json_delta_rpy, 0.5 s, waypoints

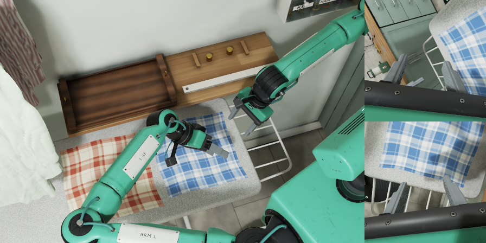R 443 -39 1006, 9 36 -93, 99 7 12, 62. L 401 85 1024, -57 -53 -63, 68 13 -72, 62. Base. Camera -41 532 2311, 40 -29 -87, -59 -81 0

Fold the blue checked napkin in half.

{"right": {"position": {"x": 7.2, "y": 14.2, "z": -15.9}, "rotation": {"roll": 1.8, "pitch": 2.2, "yaw": -8.2}, "grip": 0.54}, "left": {"position": {"x": 26.5, "y": 45.1, "z": -46.4}, "rotation": {"roll": 16.8, "pitch": -14.1, "yaw": -17.1}, "grip": 0.55}, "base": {"forward": 0.0, "left": 0.1, "turn_left": 0.0}}
